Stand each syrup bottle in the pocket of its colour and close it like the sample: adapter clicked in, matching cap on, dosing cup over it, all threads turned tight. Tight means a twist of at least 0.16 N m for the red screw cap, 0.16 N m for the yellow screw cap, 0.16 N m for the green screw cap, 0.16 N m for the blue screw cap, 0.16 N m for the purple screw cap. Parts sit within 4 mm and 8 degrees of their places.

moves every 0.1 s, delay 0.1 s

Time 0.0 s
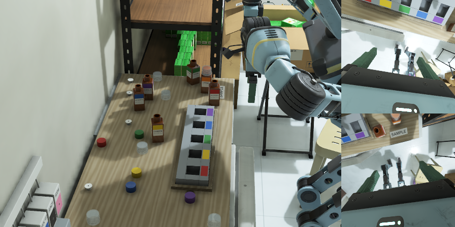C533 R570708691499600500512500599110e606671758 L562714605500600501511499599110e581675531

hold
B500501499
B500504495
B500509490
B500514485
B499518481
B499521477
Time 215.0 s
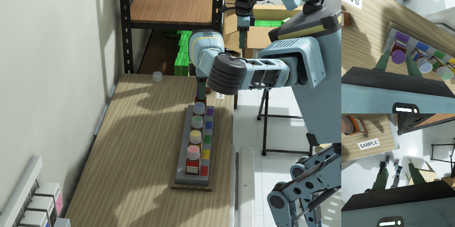C533 R570734728500600500512500599056e622680786 L525746652500600500528500404046e539682576

L499500500500446501500
L500500500500446501500e501495501
L500499500500446500500
L500500500500446500500
L500500500500446500500
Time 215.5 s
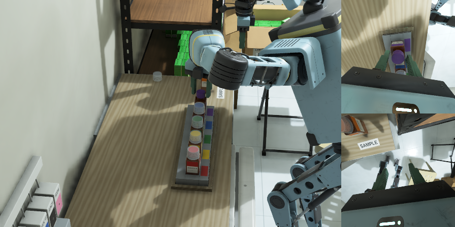C533 R570734728500600500512500599056e622680786 L525745652500600500594500465046e539679577

L500500500500446500500
L500500500500446501500
L500500500500446501500
L500500500500446500500
L500500500500446500500
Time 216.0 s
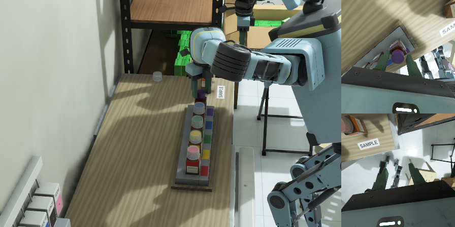C533 R570734728500600500512500599056e622680786 L525746652500600500578500563046e541674578

L500500500500446500500
L500500499500446500500
L500500499500446501500
L500499500500446501500
L500500500500446500500
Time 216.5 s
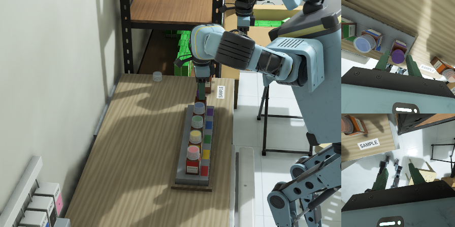C533 R570734728500600500512500599056e622680786 L525746652500600500476500597046e545664582

L500500500500446500500
L500500500500446501500
L500500500500450501479
L501500500500469500500
hold
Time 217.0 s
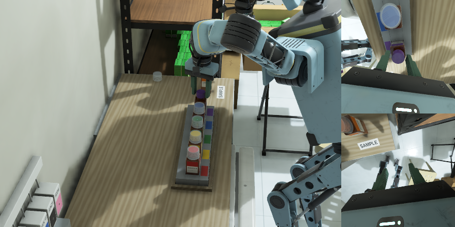C533 R570734728500600500512500599056e622680786 L525746652500600500408500540036e549656587

hold
L500499500500504500500
L500500500500524500493
L500500500500546499504
L500500500500555499500
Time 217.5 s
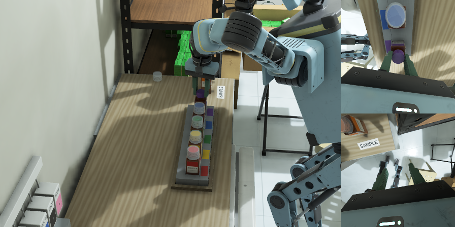C533 R570734728500600500512500599056e622680786 L525746652500600500411500546031e548656587

L500501500500556499500
L501501500500556499500
L501500500500556499500
L501500501500556499500
L501501501500556499500
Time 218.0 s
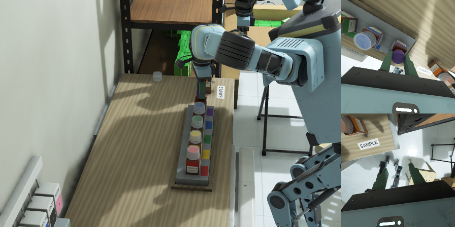C533 R570734728500600500512500599056e622680786 L525746652499600500497500600031e543668580

L500500500500557499500
L500500500500557499500
L501500500500556499500
L501500500500556499500
L501501500500556499500
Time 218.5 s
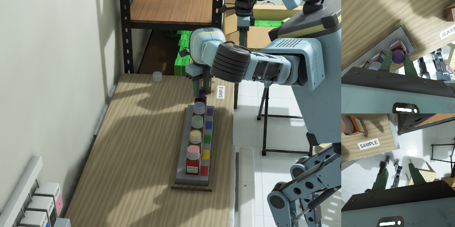C533 R570734728500600500512500599056e622680786 L525746652499600500587501550031e541676578

L500501501500556499500
L500500500499557499500
L500500500499557499500
L501500500500556499500
L501500500500556499500
